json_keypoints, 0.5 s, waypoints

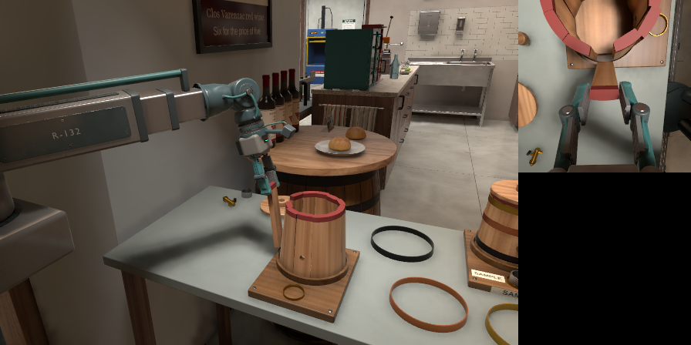R 509 -380 213, 0 -30 -95, -100 -1 0, 35. Base. Camera -225 -718 557, 84 42 -36, 44 -90 -2
{"arm": {"points": [508.7, -343.8, 327.1, 536.3, -379.7, 212.6, 481.1, -380.0, 212.7]}, "base": [0.0, 0.0, 0.000]}

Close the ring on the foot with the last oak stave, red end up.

{"arm": {"points": [509.1, -361.7, 313.2, 532.7, -396.3, 198.3, 486.5, -396.6, 198.2]}, "base": [0.0, -0.1, 0.000]}
